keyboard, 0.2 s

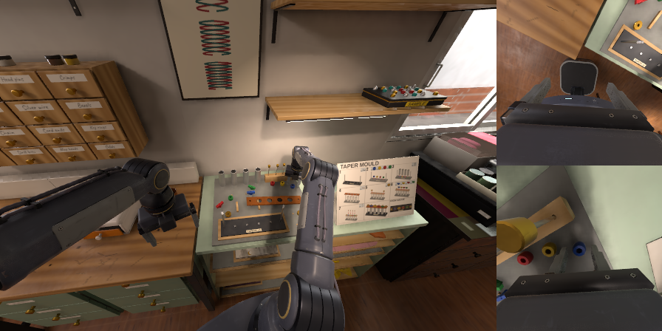R 259 702 682, -1 100 0, 96 1 -29, 45. L -213 463 258, 0 100 0, 88 0 48, 110. Base. Camera 738, 0 63 77, 100 0 0

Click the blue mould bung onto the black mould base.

R> a1 f4 x30
